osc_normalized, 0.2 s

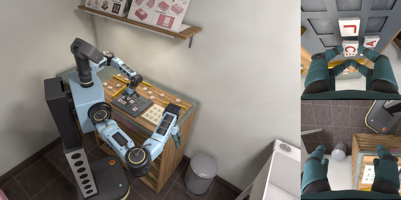R 392 -344 163, 0 0 -100, -50 86 0, 112, tips 19 -66 131, 19 66 131, -19 66 131, -19 -66 131. L 353 237 60, -26 36 -90, -90 -43 8, 27, tips 19 20 130, 19 -23 131, -19 -5 126, -19 4 126. Base. Camera -15 -844 967, 37 68 -64, 90 -44 5

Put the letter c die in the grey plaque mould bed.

[0.000, 0.000, 0.000, 0.000, 0.000, 0.000, -1.00, 0.000, 0.000, 0.000, 0.000, 0.000, 0.000, 0.000, 0.000, 0.000, 0.000, 0.000, 0.000, -0.002, 0.001, -0.030, 0.000, -0.011, 0.006, 0.78, 0.000, 0.000, 0.000, 0.000, 0.000, 0.000, 0.000, 0.000, 0.000, 0.000, 0.000, 0.000, 0.000, 0.000, 0.000]
